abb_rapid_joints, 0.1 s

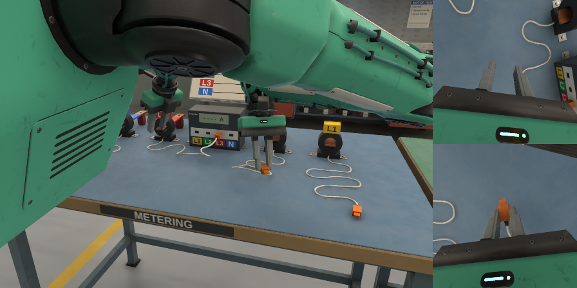R joints 65 44 -79 95 -98 104 29, 526 -273 76, -35 -14 -92, -37 93 0, 17. L joints 89 13 -108 86 -106 88 -42, 631 57 118, 19 33 -92, 88 -47 1, 33. Torso joints 727. Base. Camera -205 -348 419, 90 24 -37, 25 -97 -1
T_ROB_R: MoveAbsJ [64.9,43.8,-79.3,94.8,-97.8,104.1,29.2], vmax, fine, tool0;
T_ROB_R: g_MoveTo 17.0;
T_ROB_L: MoveAbsJ [89.4,12.9,-107.9,85.7,-105.6,87.7,-42.3], vmax, fine, tool0;
T_ROB_L: g_MoveTo 33.0;
Set_torso [727.3];
Set_base [0.0,0.0,0.0];

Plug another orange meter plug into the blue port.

T_ROB_R: MoveAbsJ [74.2,38.3,-89.7,94.5,-97.7,103.1,14.6], vmax, fine, tool0;
T_ROB_R: g_MoveTo 0.0;
T_ROB_L: MoveAbsJ [88.1,18.0,-107.0,88.8,-101.3,92.1,-23.9], vmax, fine, tool0;
Set_base [-0.1,0.0,0.0];
